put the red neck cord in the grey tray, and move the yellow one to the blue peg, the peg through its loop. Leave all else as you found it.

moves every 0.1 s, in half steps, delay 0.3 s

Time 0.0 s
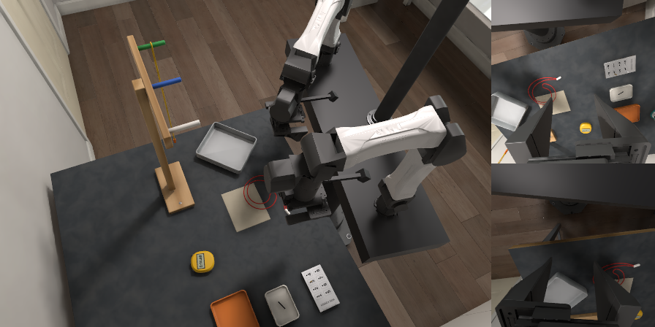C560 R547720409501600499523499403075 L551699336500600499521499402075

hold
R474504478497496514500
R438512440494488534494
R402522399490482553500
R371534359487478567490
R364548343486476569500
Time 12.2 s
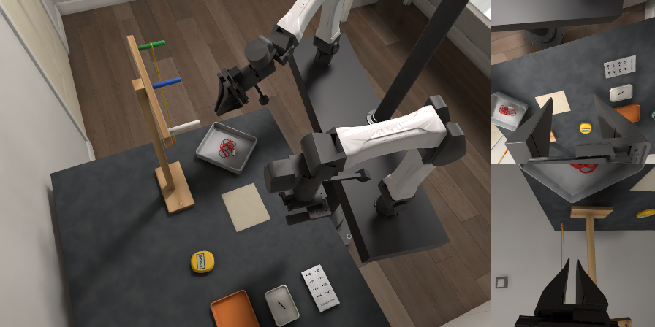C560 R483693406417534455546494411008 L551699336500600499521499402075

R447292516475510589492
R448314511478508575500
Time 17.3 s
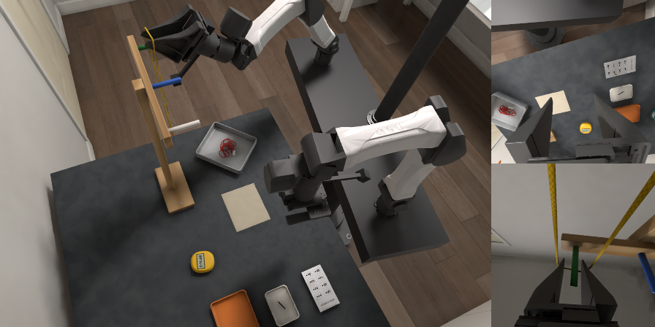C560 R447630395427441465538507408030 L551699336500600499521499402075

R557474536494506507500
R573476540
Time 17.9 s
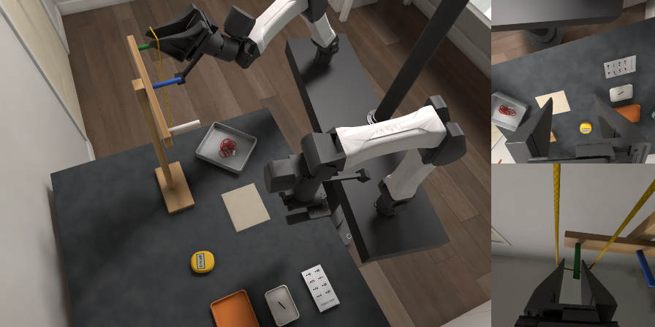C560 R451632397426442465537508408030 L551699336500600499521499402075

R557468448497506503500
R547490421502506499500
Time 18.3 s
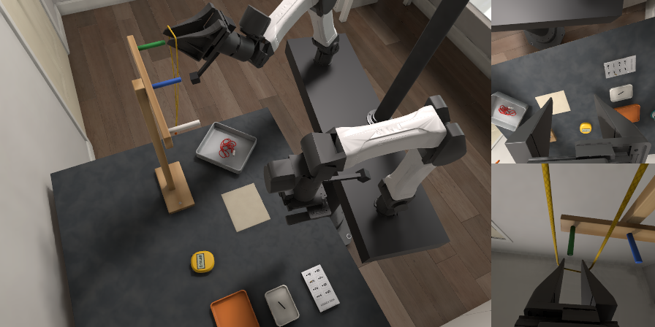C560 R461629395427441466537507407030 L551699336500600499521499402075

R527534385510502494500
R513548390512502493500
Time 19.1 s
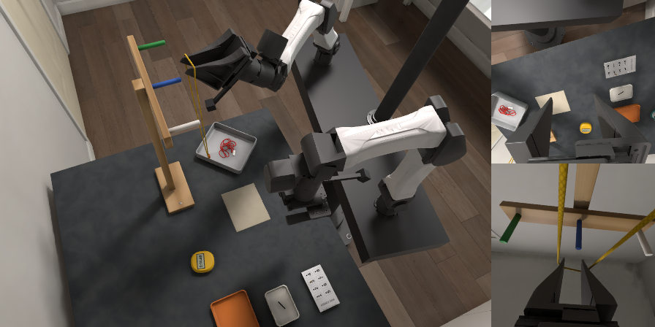C560 R469628372428440465538508408030 L551699336500600499521499402075

hold
R484518500
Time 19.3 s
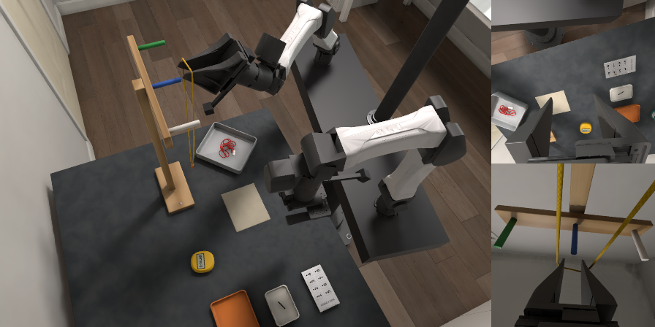C560 R468628372428440465538507408030 L551699336500600499521499402075

hold
hold
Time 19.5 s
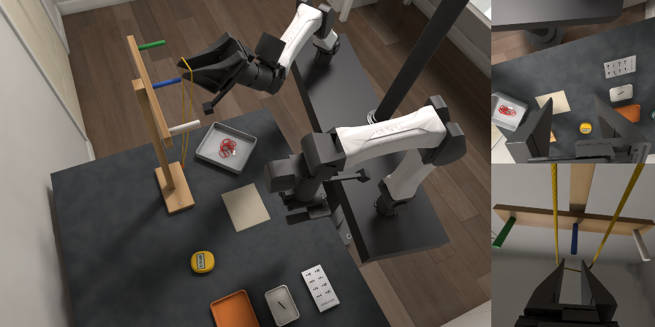C560 R468627372428440466538507408030 L551699336500600499521499402075

R477518493505502497500
R465516484505498497500
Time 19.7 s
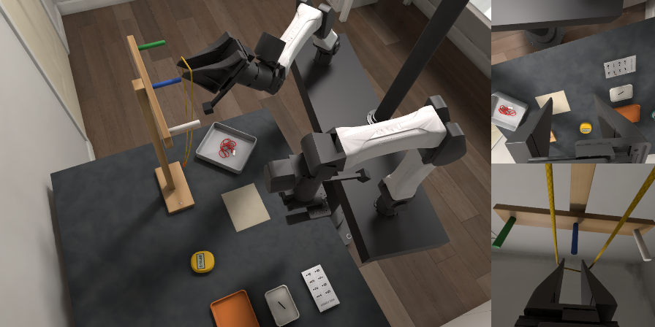C560 R468627372428440466538507408030 L551699336500600499521499402075

R448522476505496497500
R435530472503496495500
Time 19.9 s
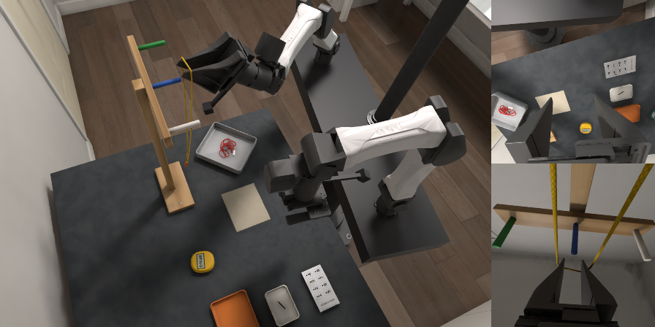C560 R468627372428440466538507408030 L551699336500600499521499402075

R430548475504498491500
R434566483504502484500
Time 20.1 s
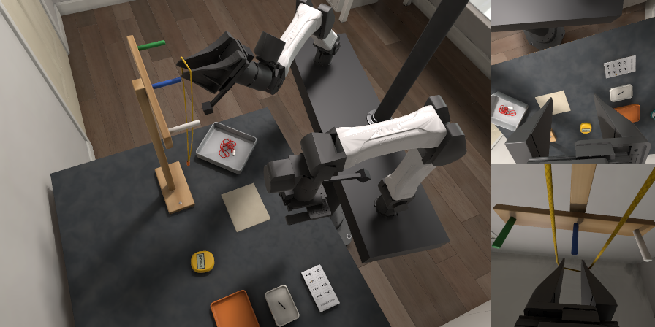C560 R467627371428440466538507408030 L551699336500600499521499402075

R451578489505504479500
R472592487511502472500
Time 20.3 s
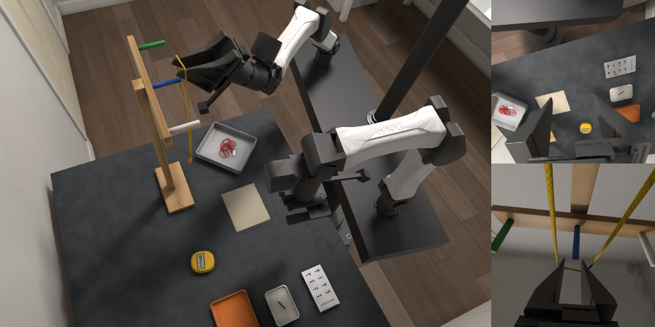C560 R464627370428439466538507408030 L551699336500600499521499402075

R485606484516502469500
R496606483516502469500
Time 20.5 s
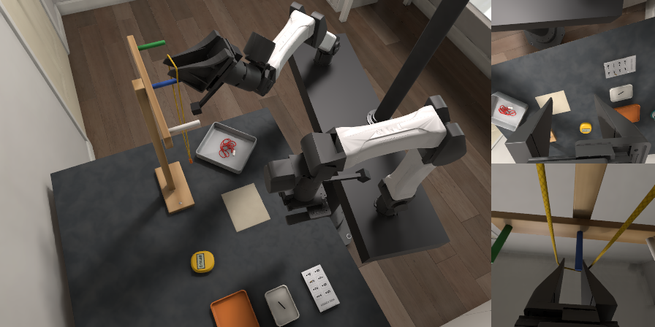C560 R460628370427440467537505407030 L551699336500600499521499402075

R499590485515502473500
R507542496
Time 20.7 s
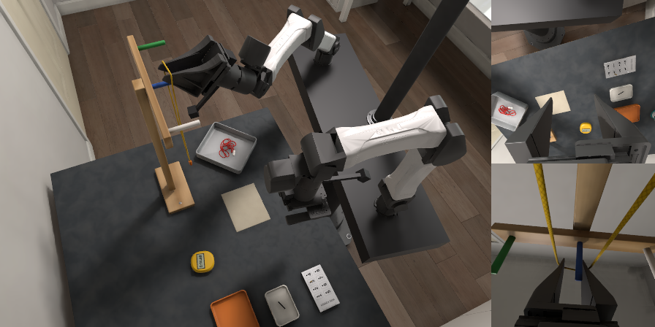C560 R459630370425442467538505407030 L551699336500600499521499402075

R514496503
hold
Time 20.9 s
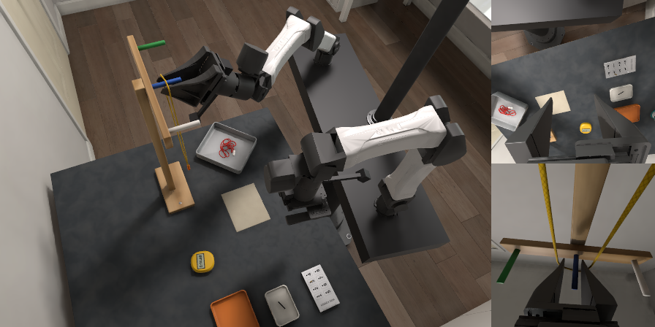C560 R457641368421450464538507408030 L551699336500600499521499402075

hold
hold
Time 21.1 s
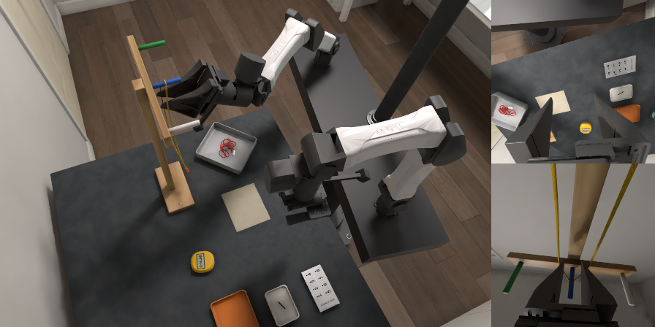C560 R457647367419455463537508408030 L551699336500600499521499402075

R515478514494500499490
R522482520490502498490
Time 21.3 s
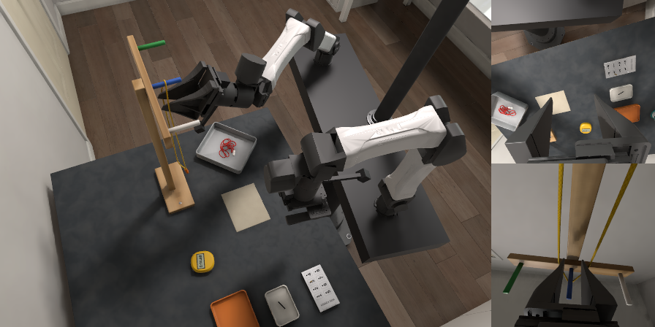C560 R457647367419455463538508408030 L551699336500600499521499402075

R538492529491502494490
R557500538493504488500
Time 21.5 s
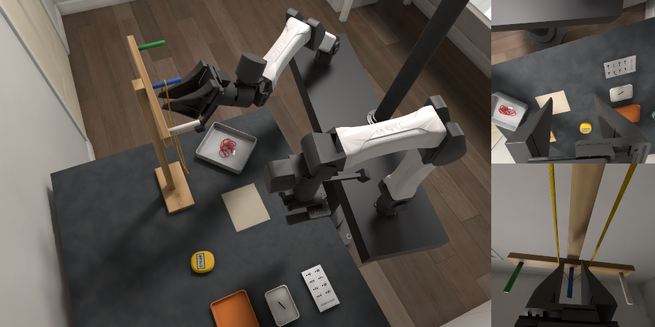C560 R457646367419455463538507408029 L551699336500600499521499402075

R582506544498506481497
R605506551502506476500
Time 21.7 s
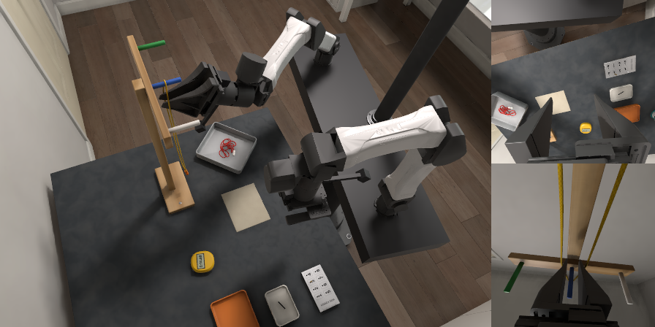C560 R458648368418456463537508408011 L551699336500600499521499402075

R630496557504506474504
R646490563506504473500
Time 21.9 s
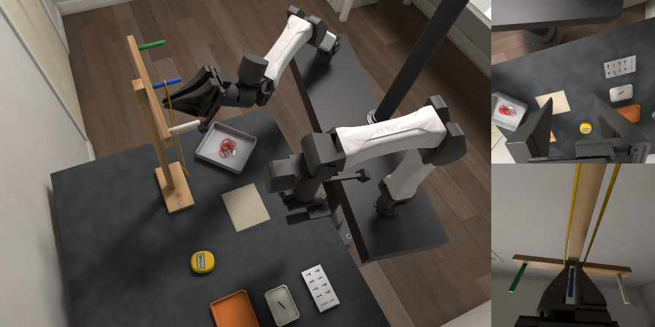C560 R460651369416460463537508408004 L551699336500600499521499402075

R646484561506504475500
R633486554505502479540
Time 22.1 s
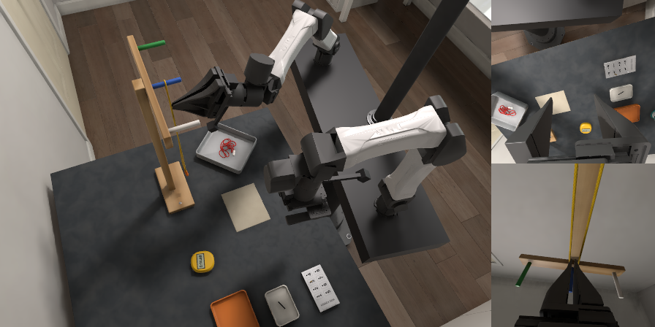C560 R466654372414466462537509408004 L551699336500600499521499402075

R605490545504502482540
R574498536503504486540
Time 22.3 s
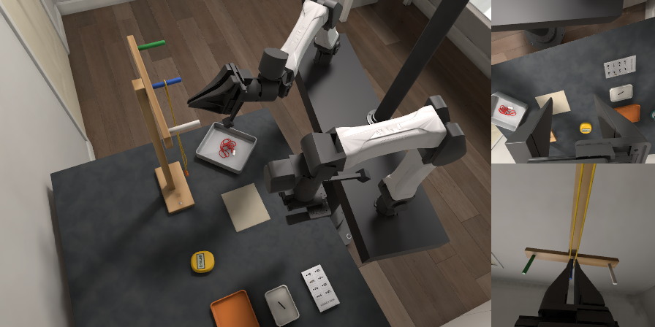C560 R476654375412471461538508408007 L551699336500600499521499402075

R543508526505504489528
hold
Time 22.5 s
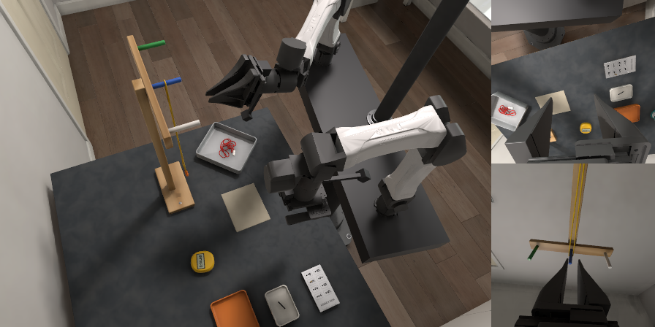C560 R486651378412474460539507408039 L551699336500600499521499402075

hold
R505506514
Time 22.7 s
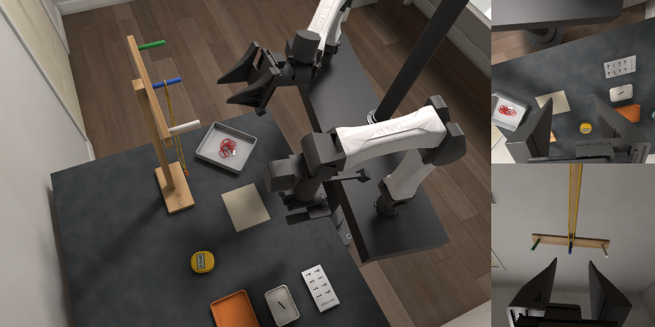C560 R491650379411476460540506408075 L551699336500600499521499402075

hold
hold
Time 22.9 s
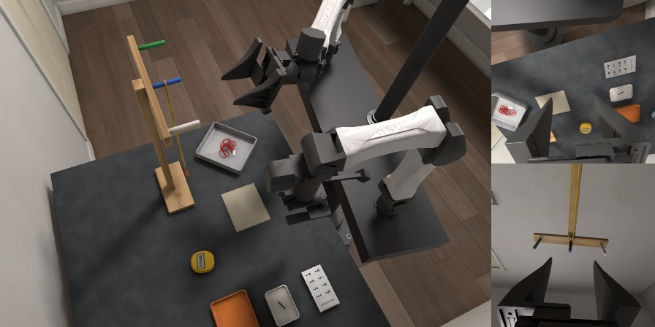C560 R492651380411478461539506408075 L551699336500600499521499402075

hold
hold
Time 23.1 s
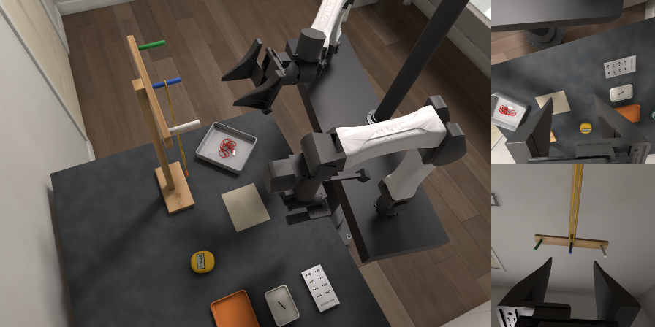C560 R492652380411479461539507408075 L551699336500600499521499402075

hold
hold
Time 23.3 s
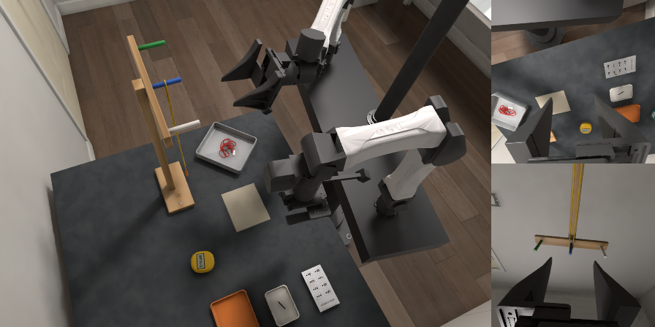C560 R492652380411479461539507408075 L551699336500600499521499402075

hold
hold
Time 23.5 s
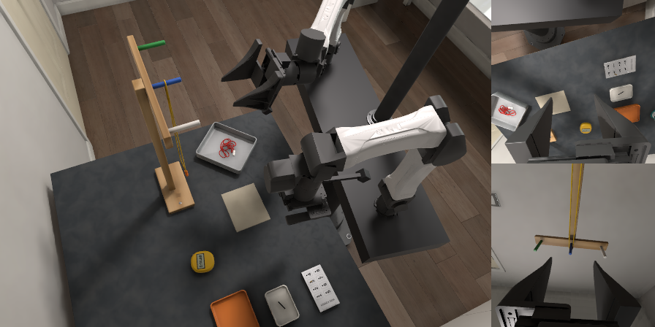C560 R492652380410479461539507408075 L551699336500600499521499402075

hold
hold
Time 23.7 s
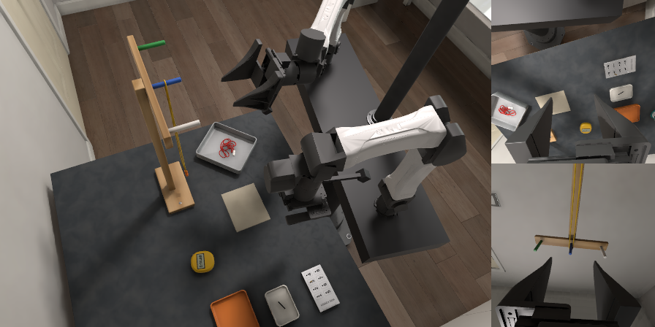C560 R492652380410479461539507408075 L551699336500600499521499402075

hold
hold
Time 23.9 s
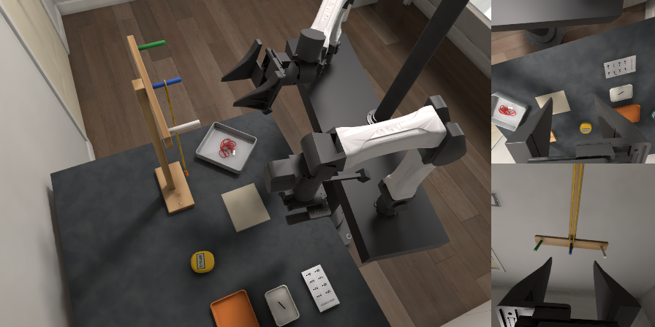C560 R492652380410479461539507408075 L551699336500600499521499402075

hold
hold
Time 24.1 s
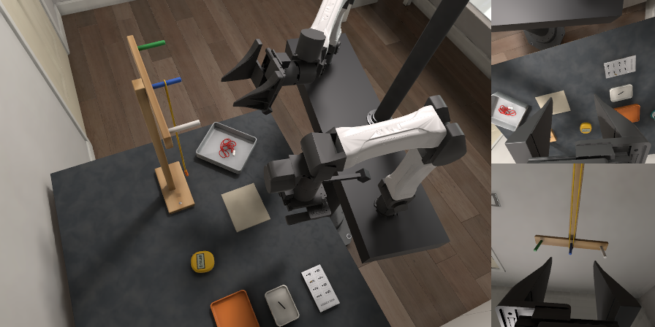C560 R492652380410479461539507408075 L551699336500600499521499402075

hold
hold
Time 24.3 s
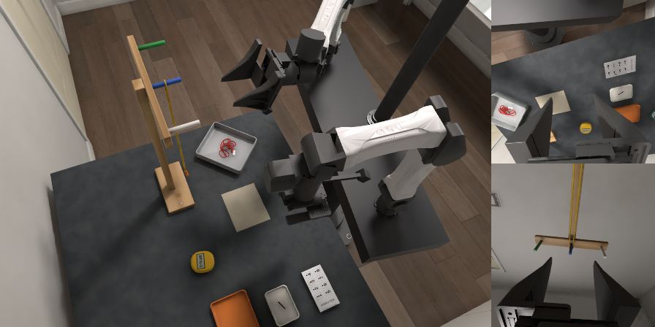C560 R492652380410479461539507408075 L551699336500600499521499402075

hold
hold
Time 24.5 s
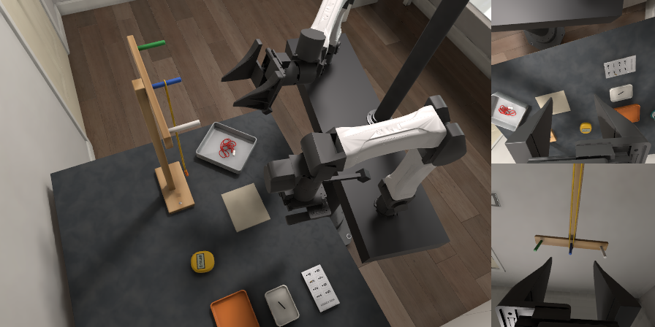C560 R492652380410479461539507408075 L551699336500600499521499402075

hold
hold
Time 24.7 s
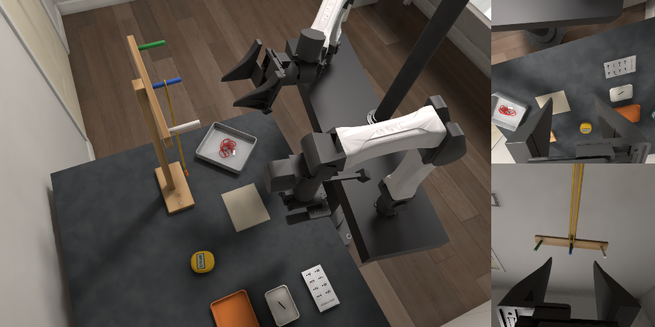C560 R492652380410479461539507408075 L551699336500600499521499402075

hold
hold
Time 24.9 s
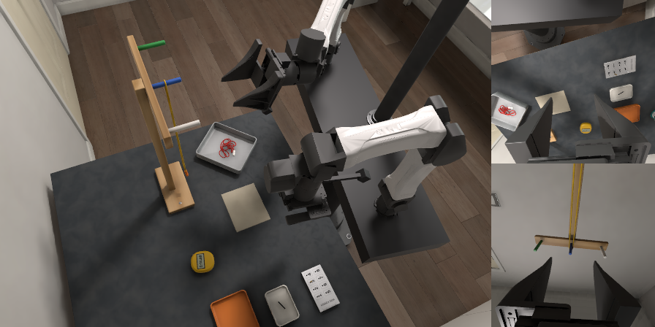C560 R492652380410479461539507408075 L551699336500600499521499402075

done
